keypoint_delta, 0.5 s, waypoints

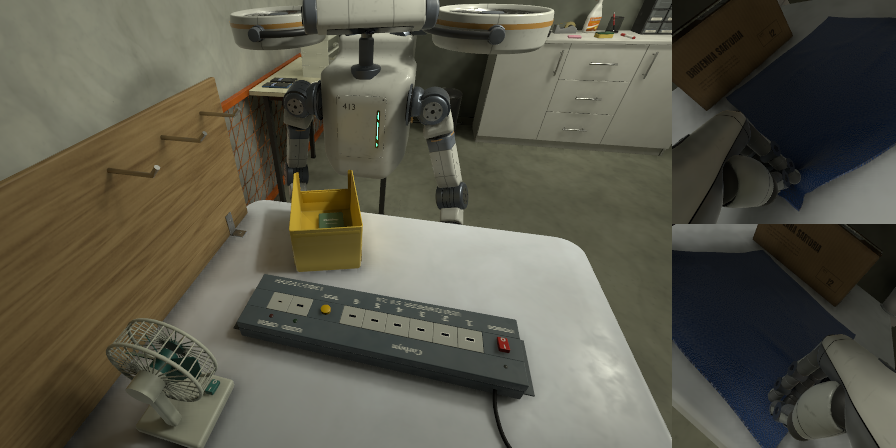R -78 894 661, 15 98 -12, -2 -12 -99, 0, tips 15 41 123, 22 51 126, 4 49 125, -12 51 122, -27 53 109. L 168 890 547, -20 98 3, 62 10 78, 0, tips 12 -50 122, 21 -46 124, 1 -53 126, -13 -47 122, -27 -49 110. Camera 1259, -2 62 78, 100 3 0

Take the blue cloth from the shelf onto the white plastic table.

R500498500501506542500495457t500477501i500523500m500526500r500523499l500524500 L500500500t508470483i497517492m503512493l500499500
